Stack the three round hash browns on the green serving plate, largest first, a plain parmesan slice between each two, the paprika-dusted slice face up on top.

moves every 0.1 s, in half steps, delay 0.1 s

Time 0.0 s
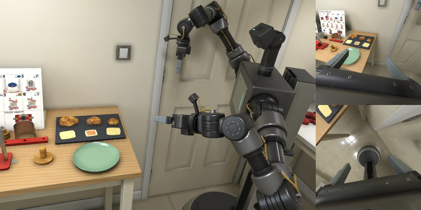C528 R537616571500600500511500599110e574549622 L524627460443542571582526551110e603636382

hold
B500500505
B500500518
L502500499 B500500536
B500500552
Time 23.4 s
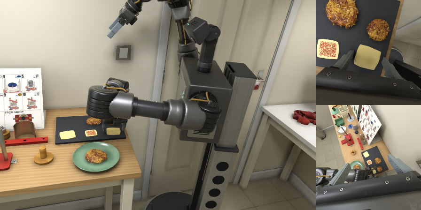C528 R455568525438578494487497599110e524529584 L463691525489595530594500533084e464608446

L500504500500500500460
L500504500500500500460
L500504500500500500490
L500504500500500500490
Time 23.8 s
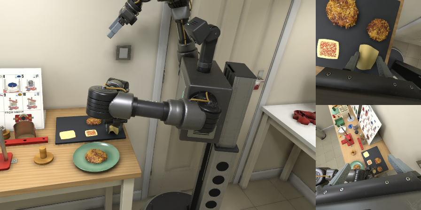C528 R454569525438579494487497599110e524529584 L463691525489595530594500533045e464608446

L500504500500498500490
L500504500500500500490
L500504500500500500490
hold
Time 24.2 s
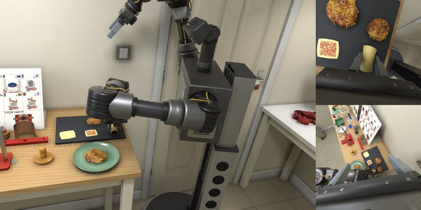C528 R454569525438579494487497599110e524529584 L463691525489595530594500533035e464608446

hold
L498504501500500500495
hold
hold
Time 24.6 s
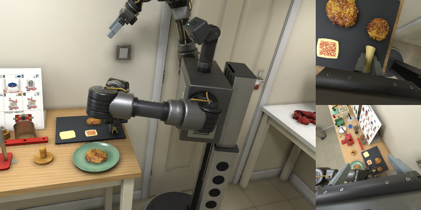C528 R454568525438578494487497599110e524529584 L463691525489595530594500533019e464608446

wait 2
L497484500500492500500
L496462495500484500500
L492446478500476500500
L490450454500470500500
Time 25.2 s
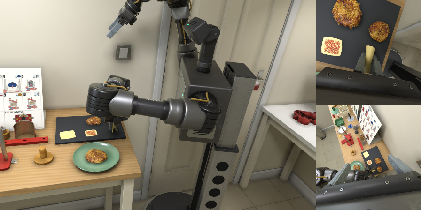C528 R454569526438579494487498599110e524529584 L462685523487595529591500542019e465604445

L486466426500468500500
L482488406499466498500
L479500396499466498500
L480502397500468500500e533496414
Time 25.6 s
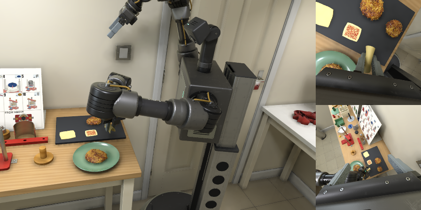C528 R454568525438579494487497599110e524529584 L459681507481595525579500562019e469601431

L482502396500468500500
L482500396499468498500
L483500400499468498500
L484500407500472500500
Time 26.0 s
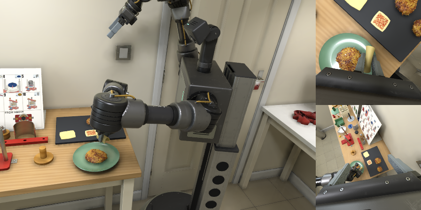C528 R454568525438578494487498599110e524529584 L455681486476595520563499577019e477601414

L486502426500478500500
L490502446497484500500
L494500474497490500500
L498498491
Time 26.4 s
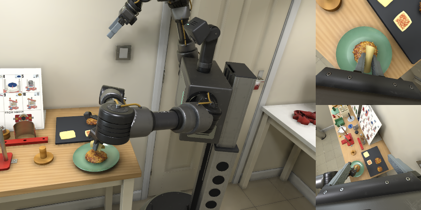C528 R454569525438579494487497599110e524529584 L453682475474595517554500584019e481602406

hold
hold
hold
L500512500
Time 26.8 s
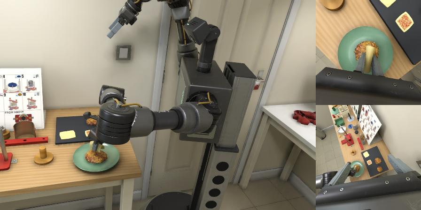C528 R454569525438579494487497599110e524529584 L453681474474595516553500585019e482602406

L500524500
L500530500
L500526500e497512500
L500516500
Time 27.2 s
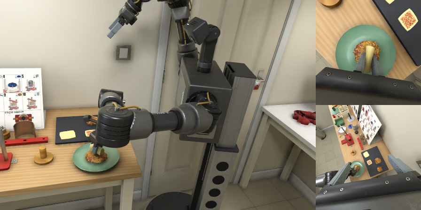C528 R454569525438579494487497599110e524529584 L453686475474595516553500585019e481604406

L500508500500500500540
L500502500500500500540
L500500500500500500540
L500500500500500500540
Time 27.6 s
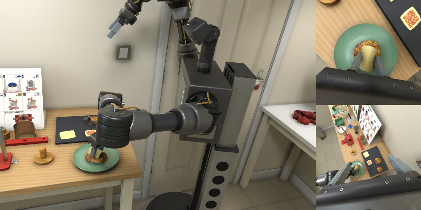C528 R454568525438579494487497599110e524530584 L453687474474595516553500585044e481605406

L500500500500500500529
hold
hold
hold
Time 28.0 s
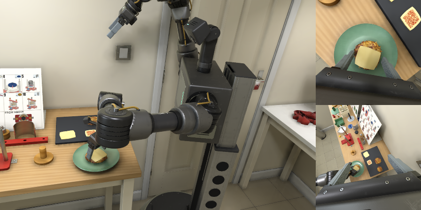C528 R454569525438579494487497599110e524530584 L452687474474595516553500585081e481605406

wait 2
L500476503501502502500
L498456510501502502507
L490450539503500503500
L483464571503500503500
L475480596502500506500
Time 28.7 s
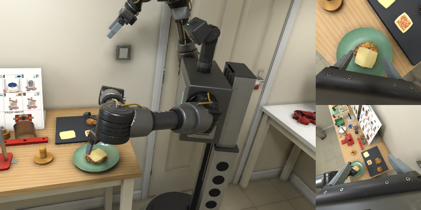C528 R455568525438578494487497599110e524530584 L451680479473594518554499584088e479600411

L470492605e449486596
L471498609503502503500e453492600
L472498608504502505500e460496600
L474500604e466502598
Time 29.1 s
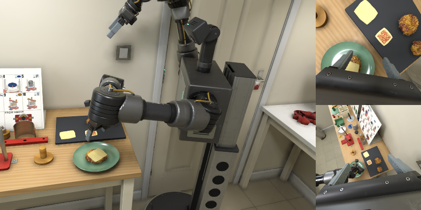C528 R454569526438579494487497599110e524529584 L446678497471594519554500584088e471598426

L472500605502500506500e470502599
L472498608502500506500e476504597
L472498608504502505500e483502599
L473498602504502505500e489502594
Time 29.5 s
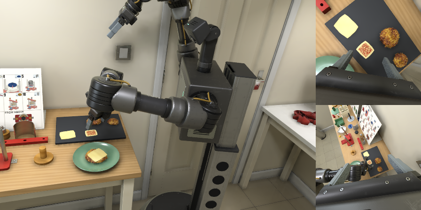C528 R454568525438579494487497599110e524529584 L441678518468592521554500584088e465599446

L475498596504500505500e493506589
L481498578504500505500
L486498555
L492500528
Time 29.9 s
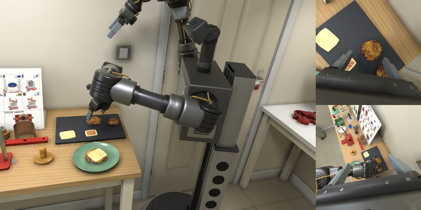C528 R454568526438579494487497599110e524529584 L437678537466591523555500584088e464600463

hold
L500500500
hold
hold
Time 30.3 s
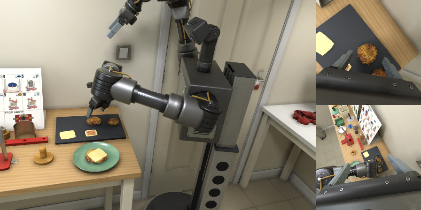C528 R454569525438579494487497599110e524529584 L435678541465591523555499584088e464600466

L497524503
L494550502500500503500
L493564501
L493556501
